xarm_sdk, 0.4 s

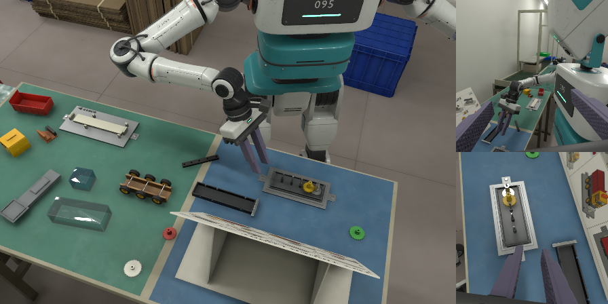R 402 -171 95, 30 33 -90, 74 -67 0, 30. L 288 245 482, -10 -99 -9, -98 8 20, 128. Camera 1033 -309 982, -61 5 -79, 7 100 1
right.set_servo_cartesian([401.6, -170.7, 95.3, 179.7, -26.4, 48.0])
right.set_gripper_position(200)
left.set_servo_cartesian([288.4, 245.2, 482.0, 115.3, -77.3, -30.4])
left.set_gripper_position(850)

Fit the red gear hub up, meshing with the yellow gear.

right.set_servo_cartesian([409.7, -267.1, 95.6, 180.0, -26.1, 35.0])
left.set_servo_cartesian([288.2, 245.3, 482.1, 115.4, -77.2, -30.6])
